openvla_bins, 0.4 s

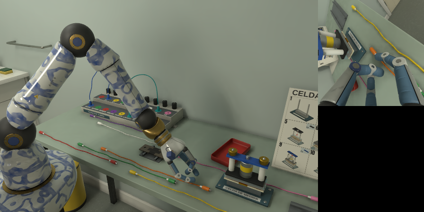R 123 229 872, 67 74 -2, -58 55 60, 23, tips 0 21 119, 17 9 146, -16 9 146. Base. Camera 626, -5 -91 -41

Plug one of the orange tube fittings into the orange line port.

133 137 128 129 137 132 43 128 128 128 128 128 128 128 128 128 128 128 128
